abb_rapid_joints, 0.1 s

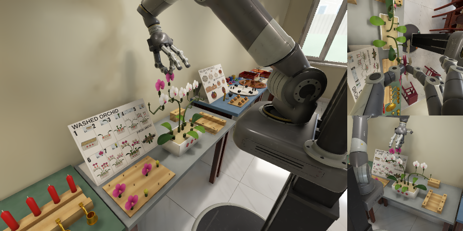R joints -37 45 -58 78 -17 127 113, 560 28 449, -44 -1 -90, -90 -2 44, 0, tips 0 -12 175, 30 95 176, 0 10 178, -30 95 176. Torso joints 839. Base. Camera 24 621 642, 56 -67 -48, -76 -65 3
MoveAbsJ [-37.5,44.7,-58.3,78.3,-17.1,127.2,112.6], vmax, fine, tool0;
g_MoveTo 0.0;
Set_thumb [0.0,-11.6,174.9];
Set_index [30.3,95.1,175.7];
Set_middle [0.0,9.7,177.8];
Set_ring [-30.3,94.9,176.4];
Set_torso [838.9];
Set_base [0.0,0.0,0.0];

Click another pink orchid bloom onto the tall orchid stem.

MoveAbsJ [-37.6,45.3,-58.6,78.8,-15.4,125.6,113.2], vmax, fine, tool0;
Set_thumb [0.0,10.3,164.0];
Set_index [30.3,94.9,175.8];
Set_middle [0.0,-25.8,156.3];
Set_base [0.1,0.0,0.0];
